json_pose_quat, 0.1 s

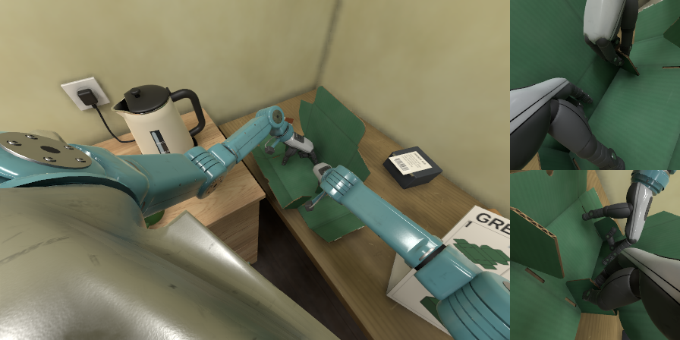R 531 85 49, 30 -26 -92, 65 76 0, 0, tips 18 42 124, 16 53 125, 7 45 62. L 576 206 35, 6 -8 -99, -57 82 -10, 72, tips 16 12 123, 15 -106 124, 6 -43 74. Base. Head 38 53. Camera 104 45 617, 47 37 -80, 62 -78 0
{"right": {"position": [0.531, 0.085, 0.049], "rotation": [0.189, 0.337, 0.920, -0.071], "gripper": 0.000, "thumb": [0.018, 0.042, 0.124], "index": [0.016, 0.053, 0.125], "middle": [0.007, 0.045, 0.062]}, "left": {"position": [0.576, 0.206, 0.035], "rotation": [0.014, -0.297, 0.954, -0.049], "gripper": 0.072, "thumb": [0.016, 0.012, 0.123], "index": [0.015, -0.106, 0.124], "middle": [0.006, -0.043, 0.074]}, "base": [0.000, 0.000, 0.000], "head": [0.670, 0.930]}

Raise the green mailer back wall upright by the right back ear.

{"right": {"position": [0.528, 0.084, 0.036], "rotation": [0.183, 0.337, 0.921, -0.075], "thumb": [0.019, 0.069, 0.110], "index": [0.022, 0.027, 0.111], "middle": [0.007, 0.044, 0.063]}, "left": {"position": [0.577, 0.206, 0.034], "rotation": [0.013, -0.297, 0.954, -0.049], "thumb": [0.016, 0.013, 0.123], "middle": [0.007, -0.043, 0.074]}, "head": [0.669, 0.930]}
